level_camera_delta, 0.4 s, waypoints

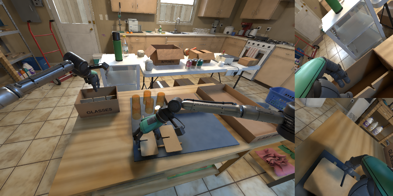R 20 462 280, 0 100 0, -99 0 -17, 84, tips 15 -3 124, 24 96 125, 6 96 126, -10 40 66, -21 39 60. L -282 341 524, -3 100 4, 21 5 -98, 16, tips 16 -31 125, 24 -62 125, 6 -62 126, -10 -41 66, -22 -39 60. Base. Head -14 28. Camera 489, 2 61 79, 100 -4 0

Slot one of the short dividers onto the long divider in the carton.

R500502500500500500490t500505500i500495500m500496500r500500500l500500500 L500500500500500500501t500500500i500500500m500500500r500500499l500500500
